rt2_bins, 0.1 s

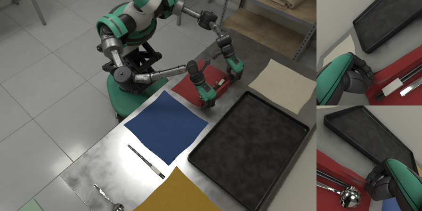R 715 -124 31, 4 0 -100, 100 1 4, 0, tips 15 43 122, 18 57 125, 3 55 124, -13 51 122, -28 53 109. L 717 95 31, 4 -1 -100, -100 1 -4, 0, tips 16 -47 121, 20 -60 126, 4 -54 124, -12 -52 122, -28 -54 110. Base. Camera 1022 -824 1042, -39 42 -82, 73 68 0

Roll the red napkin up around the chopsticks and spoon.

0 125 128 131 128 121 128 255 128 128 128 128 128 128 128 128 128 128 128 128 128 128 128 125 128 130 128 121 128 255 128 128 128 128 128 128 128 128 128 128 128 128 128 128 128 128 128 128
